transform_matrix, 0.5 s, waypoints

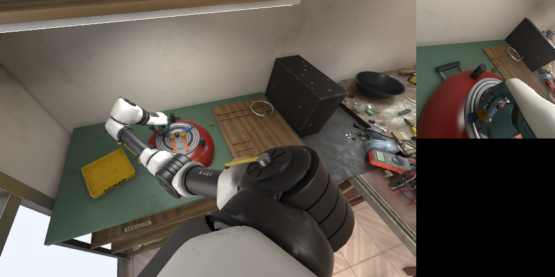R 545 -336 131, 0 0 -100, -17 -98 0, 16, tips 15 31 124, 24 62 125, 6 62 124, -10 40 62, -21 39 56. Base. Head -51 51. Camera 42 -62 732, 39 -49 -78, -78 -63 0
matrix: 0.985 -0.174 -0.003 0.545 -0.174 -0.985 0.004 -0.336 -0.003 -0.003 -1.000 0.131; gripper: 0.016; thumb: 0.015 0.031 0.124; index: 0.024 0.062 0.125; middle: 0.006 0.062 0.124; ring: -0.010 0.040 0.062; little: -0.021 0.039 0.056
base: 0.000 0.000 0.000
head: -0.890 0.888

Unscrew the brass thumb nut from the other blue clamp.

matrix: 0.644 0.765 -0.004 0.544 0.765 -0.644 0.002 -0.338 -0.001 -0.005 -1.000 0.131; gripper: 0.001; thumb: 0.017 0.049 0.119; index: 0.023 0.054 0.122; middle: 0.006 0.056 0.122; ring: -0.010 0.040 0.058; little: -0.021 0.041 0.053
